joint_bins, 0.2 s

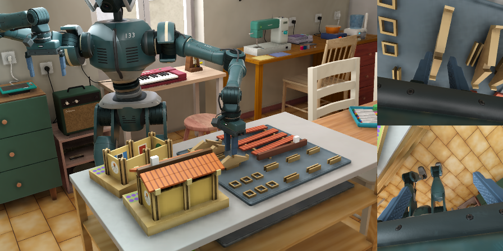R joints 129 57 -103 120 -62 97 -118, 350 -225 355, 0 0 -100, 0 -100 0, 110. L joints 67 62 -76 74 -98 80 -46, 495 458 83, 0 0 -100, -84 -55 0, 29. Torso joints 406. Base. Camera 1804 352 718, -93 -3 -38, -2 100 -4

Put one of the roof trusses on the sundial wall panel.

128 128 128 128 128 128 128 255 124 126 127 124 126 122 127 67 128 128 128 128
